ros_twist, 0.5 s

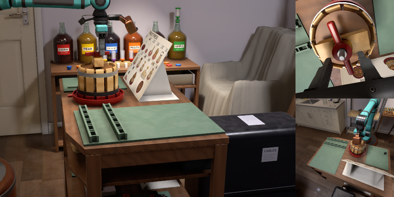R 697 -191 226, 0 0 -100, 22 98 0, 52. Camera 154 -1996 594, 37 88 -30, 92 -39 1

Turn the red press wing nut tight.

twist: {linear: {x: -0.016, y: 0.006, z: -0.001}, angular: {x: 0.01, y: 0.00, z: 0.00}}
gripper: {position: 0.052}
